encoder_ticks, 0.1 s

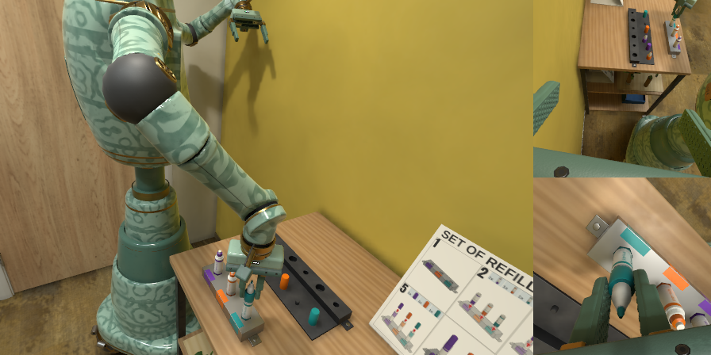R joints 30 85 -76 93 93 -51 -50, 256 -540 109, -1 -1 -100, -97 26 1, 22. L joints 54 71 -20 119 -87 98 -61, 361 243 564, 16 -75 -64, -98 -18 -3, 110. Torso joints 495. Base. Camera 121 -985 636, 26 85 -46, 97 -23 12
2393,3018,1180,3110,3109,1473,1480,22,2662,2861,1820,3398,1060,3166,1349,110,495,0,0,2048

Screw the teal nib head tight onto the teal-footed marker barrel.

2385,3019,1186,3108,3115,1481,1782,19,2662,2861,1820,3397,1060,3166,1349,110,495,0,0,2048
